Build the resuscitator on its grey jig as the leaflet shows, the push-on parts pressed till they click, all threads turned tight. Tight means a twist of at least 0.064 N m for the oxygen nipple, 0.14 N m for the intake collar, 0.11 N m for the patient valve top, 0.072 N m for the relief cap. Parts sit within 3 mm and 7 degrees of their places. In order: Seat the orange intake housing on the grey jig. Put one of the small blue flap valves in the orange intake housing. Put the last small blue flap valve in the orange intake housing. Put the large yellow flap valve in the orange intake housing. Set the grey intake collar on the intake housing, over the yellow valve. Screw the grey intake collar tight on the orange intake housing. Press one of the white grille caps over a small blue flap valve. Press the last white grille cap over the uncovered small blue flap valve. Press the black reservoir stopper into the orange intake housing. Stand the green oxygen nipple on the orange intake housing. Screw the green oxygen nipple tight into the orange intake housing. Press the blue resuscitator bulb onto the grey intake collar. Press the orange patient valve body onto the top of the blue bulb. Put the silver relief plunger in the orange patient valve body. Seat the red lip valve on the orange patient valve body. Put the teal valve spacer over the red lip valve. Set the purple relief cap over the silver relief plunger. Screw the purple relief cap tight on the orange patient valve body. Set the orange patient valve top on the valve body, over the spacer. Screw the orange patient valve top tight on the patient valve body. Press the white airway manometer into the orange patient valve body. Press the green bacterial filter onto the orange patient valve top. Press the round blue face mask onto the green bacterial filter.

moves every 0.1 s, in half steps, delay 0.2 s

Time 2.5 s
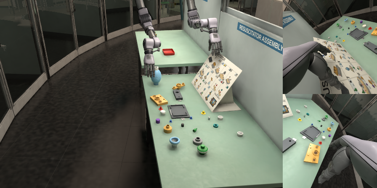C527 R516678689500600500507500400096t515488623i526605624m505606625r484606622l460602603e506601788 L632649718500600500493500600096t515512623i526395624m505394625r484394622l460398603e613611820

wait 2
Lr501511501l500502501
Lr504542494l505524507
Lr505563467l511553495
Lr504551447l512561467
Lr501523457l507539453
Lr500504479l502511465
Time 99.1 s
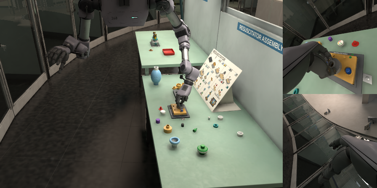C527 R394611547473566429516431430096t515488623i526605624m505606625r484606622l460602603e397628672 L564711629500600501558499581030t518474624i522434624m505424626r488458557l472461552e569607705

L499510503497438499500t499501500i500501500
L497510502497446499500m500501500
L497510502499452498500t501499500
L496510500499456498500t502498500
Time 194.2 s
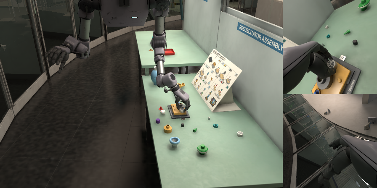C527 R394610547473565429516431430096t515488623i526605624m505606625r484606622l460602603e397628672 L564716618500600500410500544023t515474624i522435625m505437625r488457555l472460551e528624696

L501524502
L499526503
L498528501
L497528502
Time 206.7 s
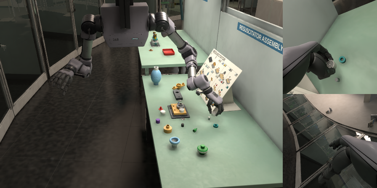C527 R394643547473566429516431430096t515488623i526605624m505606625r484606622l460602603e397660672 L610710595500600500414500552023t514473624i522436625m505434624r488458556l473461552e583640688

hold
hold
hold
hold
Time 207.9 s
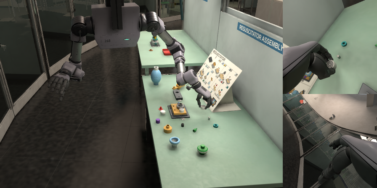C527 R396643530485565426528431433096t515488623i526605624m505606625r484606622l460602603e381661656 L597709617500600500408500538023t514473624i522436625m505434624r488457555l472460551e562638702

B510460551
B507471537
B504483522
hold
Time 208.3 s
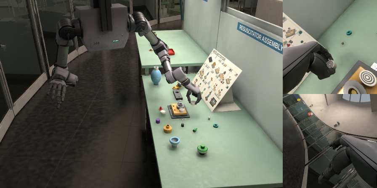C527 R401643511498566425539431439096t515488623i526605624m505606625r484606622l460602603e364661632 L584709632500600500402500522023t514473624i522436625m505434624r488457555l472460551e533638711

hold
hold
hold
hold
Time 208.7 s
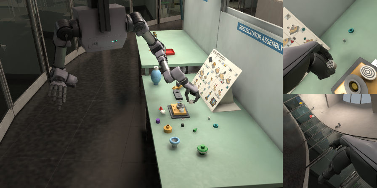C527 R403643510500566425540431440096t515488623i526605624m505606625r484606622l460602603e361660627 L583709634500600500402500519023t514473624i522436625m505434624r488457555l472460551e527638712

hold
hold
L484500505
L466500514
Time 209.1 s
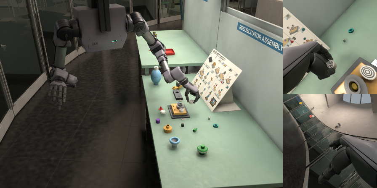C527 R403643509500566424540431440096t515488623i526605624m505606625r484606622l460602603e361660627 L583709634500600500402500519023t514473624i522436625m505434624r488457555l472460551e527638712

L452498521
L444496524t508456477i498526488
L441498523
L445500521
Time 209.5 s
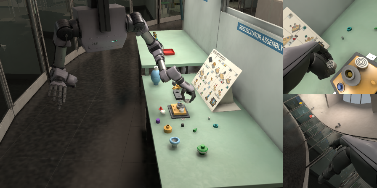C527 R403643509500566424540431440096t515488623i526605624m505606625r484606622l460602603e361660627 L575709637500600500402500520023t514473624i522436625m505434624r488457555l472460551e523638715

L457508518
L470518512
L484522505
L496518500
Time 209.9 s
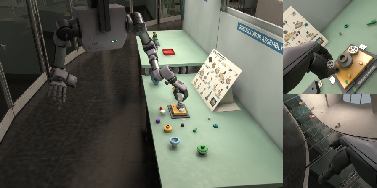C527 R403643509500566424540431440096t515488623i526605624m505606625r484606622l460602603e361660627 L564710641500600500402500519023t514474624i522436625m505434624r488457555l472460551e513638720

L500510500
hold
hold
hold
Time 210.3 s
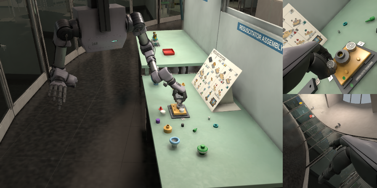C527 R403643509500566424540431440096t515488623i526605624m505606625r484606622l460602603e361660627 L563713642500600500402500519023t514474624i522436625m505434624r488457555l472460551e508640719

hold
hold
L503500501
hold
L502498499
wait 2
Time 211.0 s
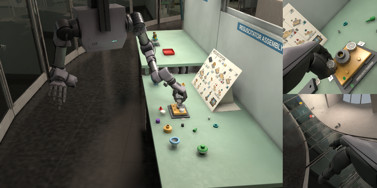C527 R403643509500566424540431440096t515488623i526605624m505606625r484606622l460602603e361660627 L563713642500600500402500519023t514474624i522436625m505434624r488457555l472460551e508640719

hold
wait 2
L506506498503500512500
L511512498504500526500
L512510497504500521500
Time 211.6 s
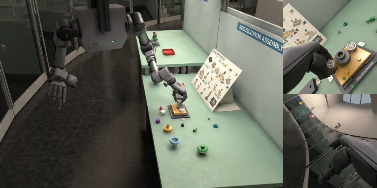C527 R403643509500566424540431440096t515488623i526605624m505606625r484606622l460602603e361660627 L563713642499600500402499519023t514474624i522436625m505434624r488457555l472460551e509640719

L503506498502500511500
L491504501
L489502502
L490504504500500493500
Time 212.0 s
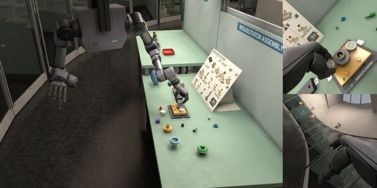C527 R403643509500566424540431440096t515488623i526605624m505606625r484606622l460602603e361660627 L564715641486599502403486519023t515473624i522436625m505434624r488457555l472460551e517638718

L492502503498500485500
L491502501497500481500
L494502502496500483500
L497502499498500489500
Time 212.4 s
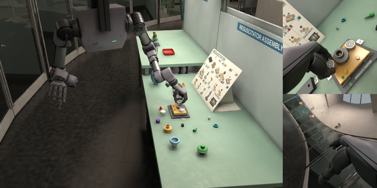C527 R403643509500565424540431440096t515488623i526605624m505606625r484606622l460602603e361660627 L563715641493600501402493519023t515473623i522436625m505434625r488457555l472460551e512640718

L503502501
hold
hold
L500500500
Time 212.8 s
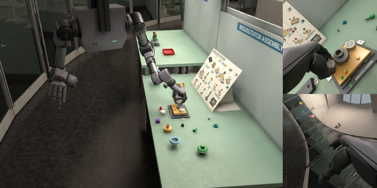C527 R403643509500565424540431440096t515488623i526605624m505606625r484606622l460602603e361660627 L563715641500600500402500519023t515473624i522436625m505434625r488457555l472460551e507642718

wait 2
L500506500
L500510500
L500512500
L500516500
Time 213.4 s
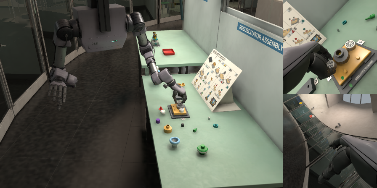C527 R403643509500566424540431440096t515488623i526605624m505606625r484606622l460602603e361660627 L563716641500600500402500520023t515474624i522436625m505435624r488457555l472460551e506642718

L501520502i498525489m500521490
L499524503t506454477i498523491
L498528501
L498530504
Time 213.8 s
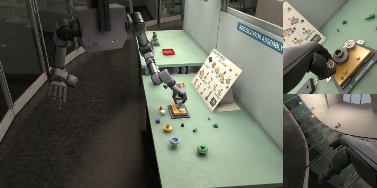C527 R403643509500566424540431440096t515488623i526605624m505606625r484606622l460602603e361660627 L563716641500600500402500520023t515475624i522438624m505436623r488457555l472460551e506643717

L498528504
hold
hold
L496514505
L496502505500498500500
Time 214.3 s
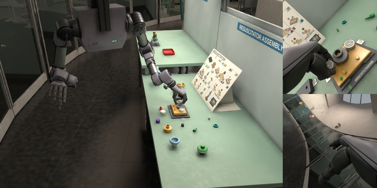C527 R403643509500566424540431440096t515488623i526605624m505606625r484606622l460602603e361660627 L563717641500600500402500520023t514476624i522439624m505437622r488457555l472460551e505643717

L498500504
L498498504
hold
L499500503i498523489
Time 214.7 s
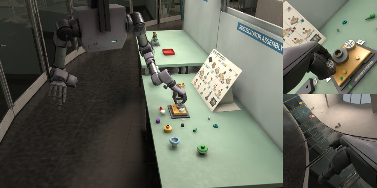C527 R403643509500566424540431440096t515488623i526605624m505606625r484606622l460602603e361661627 L563717641500600500402500519023t514475624i522438625m505436623r488457555l472460551e506643717

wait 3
L499498503
hold
hold
Lt503474492i499512496m500511496
Lt500499500i500501500m500501500
Lt500501500i500499500m500499500
hold
Lt500500499i500499500m500499500
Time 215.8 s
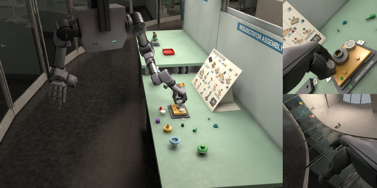C527 R403643509500565424540431440096t515488623i526605624m505606625r484606622l460602603e361660627 L563716641500600500402501519026t514477624i522437625m505435624r488457555l472460551e506643717

hold
Lt500504500i500496500m500496500r500500501
Lt500506500i501490499m500490500r500502505l500501504
Lt501505501i501489500m500490501r500501505l501502505
Lt501501501i501493501m500495501r500501505l501502506
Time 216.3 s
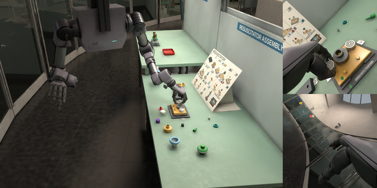C527 R403643509500566424540431440096t515488623i526605624m505606625r484606622l460602603e361660627 L563716641500600500402500519030t514479624i522434625m505433624r488457556l472460551e506643717

L500498500i500498501m500500501r500501506l500501505
L500494500i500501500
L500484500500502500500t500499500m500501500l500500502
L501468497500506500500
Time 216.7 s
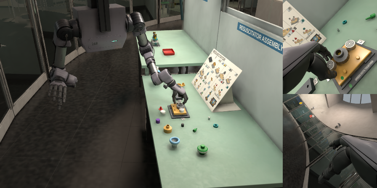C527 R403643509500566424540431440096t515488623i526605624m505606625r484606622l460602603e361660627 L563716641500600500402500519043t515482625i523424626m505424625r489459562l473463557e506642718

L502462480500512500500r500500501
L502470454500520500500
L500486429500528500500
L499502413500532500500
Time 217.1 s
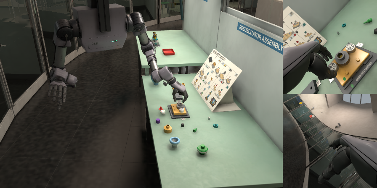C527 R403643510500566424540431440096t515488623i526605624m505606625r484606622l460602603e361660627 L563710640500600500403500524041t515482625i523425625m505425625r489460565l473463559e510639719

L500510407500536500500
L501516405500538500500
L501518405500538500500
L500520407498536501500
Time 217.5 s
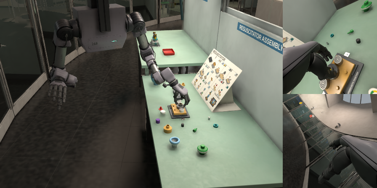C527 R403643509500565424540431440096t515488623i526605624m505606625r484606622l460602603e361661627 L563710622500600500411500546041t515482625i523425625m505425625r489460566l473463559e508650708

L501520412498534501500
L502516418500532500500
L501514431500528500500
L500512443500522500500
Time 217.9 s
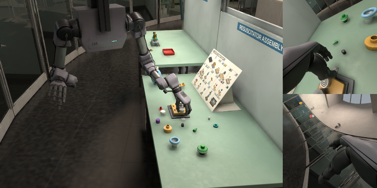C527 R403643509500565424540431440096t515488623i526605624m505606625r484606622l460602603e361661627 L563714601500600500427500569041t515482625i523425625m505425625r489460566l473463559e506659690

L499508458499516498500
L501506468499512498500
L502504480500508500500
hold
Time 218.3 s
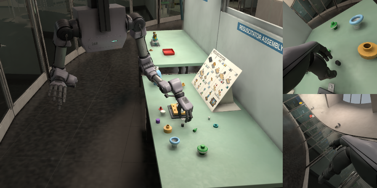C527 R403643509500565424540431440096t515488623i526605624m505606625r484606622l460602603e361661627 L563716588500600500441500580041t515482625i523425625m505425625r489460566l473463559e506663677

hold
hold
L500500500
hold
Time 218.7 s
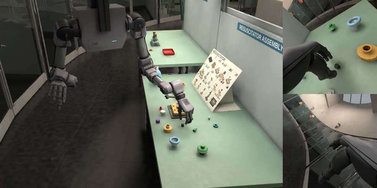C527 R403643509500566424540431440096t515488623i526605624m505606625r484606622l460602603e361660627 L563717586500600500444500583041t515482625i523425625m505425625r489460566l473463559e507663674

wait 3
Lt500496500i500503500m500504500
L497504499t500495500i500505500m500505500
L495514496t500495500m500505500
L492524495t500495500i500505500m500505500
L492524495t500495500i500505500m500505500
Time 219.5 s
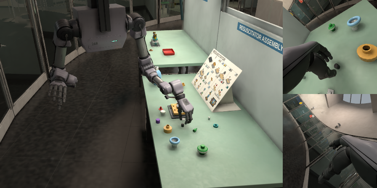C527 R403643509500566424540431440096t515488623i526605624m505606625r484606622l460602603e361660627 L563718585500600500443500582034t515478625i523429625m505429625r489460566l473463559e506663674

L493520497t500495500i500505500m500505500
L497514499t500495500i500505500m500505500
L500510500t500495500i500505500m500505500
Lt500495500i500505500m500505500
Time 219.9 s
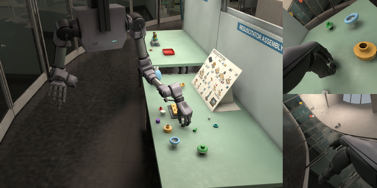C527 R403643509500565424540431440096t515488623i526605624m505606625r484606622l460602603e361660627 L561722585500600500443500582023t515473625i522435625m505435625r489460566l473463559e504664672

Lt500495500i500505500m500505500
Lt500495500i500505500m500505500
Lt500498500i500501500m500501500
Lt501489496i500505498m500504497r500500499l500500499
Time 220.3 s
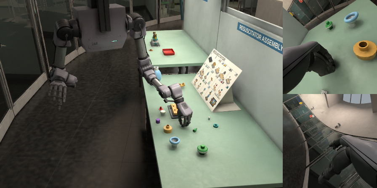C527 R403643509500566424540431440096t515488623i526605624m505606625r484606622l460602603e361660627 L561723585500600500443500582013t515468625i522440626m505440626r489460566l473463559e504664672

L500498500t502479492i499509496m500508495r500500497l500500498
L500492500t503473489i499513495m500512494l500500497
L500478500500502500500t503475490r500500497
L500464504500506500500i499513495m500513494r500500497l500500498
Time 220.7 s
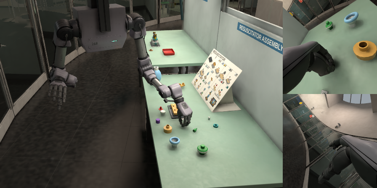C527 R403643509500566424540431440096t515488623i526605624m505606625r484606622l460602603e361660627 L561723585500600500443500582010t515466624i522441625m505441625r489460564l473463558e504664672

L496456524500514500500l500500498
L491456546498522501500r500500497l500500498
L485466569500528500500
L481476586500532500500r500499497l500499498
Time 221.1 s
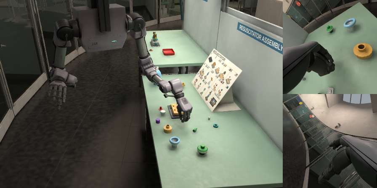C527 R403643509500565424540431440096t515488623i526605624m505606625r484606622l460602603e361660627 L561715588500600500450500587009t515465624i522441625m505441625r489460561l473463555e506663677

L480482591501532502500
L480486588501532502500
L482488580499530503500r500499498l500499498
L485492569499524503500
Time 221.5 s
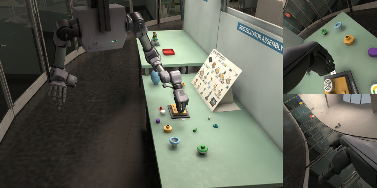C527 R403643509500566425540431440096t515488623i526605624m505606625r484606622l460602603e361660627 L557709606501600500471500596009t515465624i522441625m505441625r488459558l473462553e517651700

L488500555498520501500
L490510540500516500500
L494518520501512502500
L499518506
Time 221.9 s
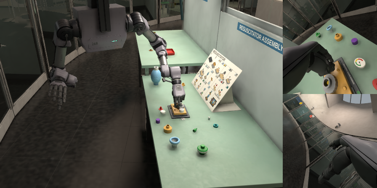C527 R403643509500566425540431440096t515488623i526605624m505606625r484606622l460602603e361660627 L553709620500600500489500599009t515465624i522441625m505441625r488458556l472461551e530632717

L501512502500502500500
hold
L500500500
hold
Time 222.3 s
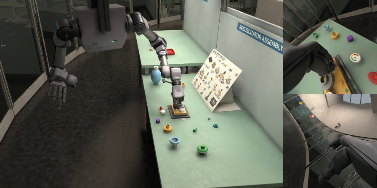C527 R403643509500566424540431440096t515488623i526605624m505606625r484606622l460602603e361660627 L553712622500600500493500600009t515465624i522441625m505441625r488458556l472461551e530631717

hold
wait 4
L498504501
L497508502
L498510501
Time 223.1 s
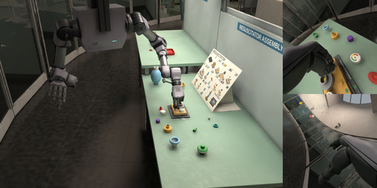C527 R403643509500566424540431440096t515488623i526605624m505606625r484606622l460602603e361660627 L553712622500600500493500600009t515465624i522441625m505441625r488458556l472461551e530631717

L500508500
L500506500
L500506500
hold
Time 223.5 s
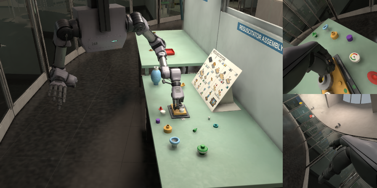C527 R403643509500566424540431440096t515488623i526605624m505606625r484606622l460602603e361660627 L553713622500600500493500600009t515465624i522441625m505441625r488458556l472461551e528633717

L500502500
hold
hold
L500506500t504472487i499516494m500514493r500499500l500499500
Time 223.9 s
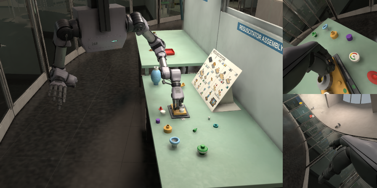C527 R403643509500566424540431440096t515488623i526605624m505606625r484606622l460602603e361660627 L553714622500600500493500600009t515465624i522441625m505441625r488458556l472461551e528633717

L500512500t506462479i498521490m500519489
L500512500t506460478i498522490m500520489
L500514500i498522490m500520489
L500520500t506460478
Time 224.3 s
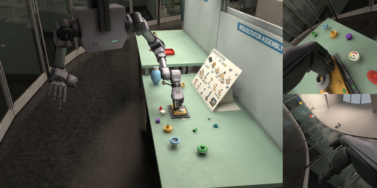C527 R403643509500566424540431440096t515488623i526605624m505606625r484606622l460602603e361660627 L553716622500600500493500600008t515465624i521442625m505442624r488457556l472460551e527634716

L500522500
Lt506458477
L499520503
hold
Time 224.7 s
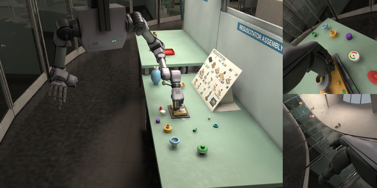C527 R403643510500566424540431440096t515488623i526605624m505606625r484606622l460602603e361660627 L553716622500600499493501600008t515466624i521443624m505443623r488457556l472460551e525636716

hold
L499510503
L499502503
L501498502
L501498502
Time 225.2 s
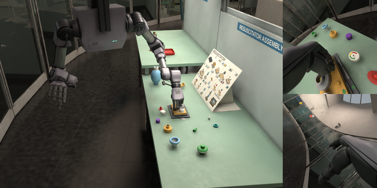C527 R403643509500566424540431440096t515488623i526605624m505606625r484606622l460602603e361661627 L553716622500600500493500600008t515466624i521443624m505443624r488457556l472460551e526635716

L501498502
hold
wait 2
L500496500
hold
